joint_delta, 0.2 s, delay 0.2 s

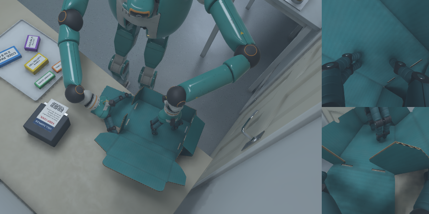R joints 73 11 -43 39 106 -67 8, 548 134 868, -15 84 -52, 98 18 0, 126, tips 0 -102 126, 12 102 128, -12 102 129. L joints 78 66 -73 93 80 -75 -12, 529 293 871, 13 5 -99, -53 85 -3, 59, tips 0 39 145, 12 -37 147, -12 -38 147. Torso joints 472. Base. Camera 992 248 1963, -45 0 -89, -34 93 17

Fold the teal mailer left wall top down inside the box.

R443556472682490560560500t500500501i500500500m500500500 L492500498499495513498499t500498500i500496500m500501500 T499 B500500500
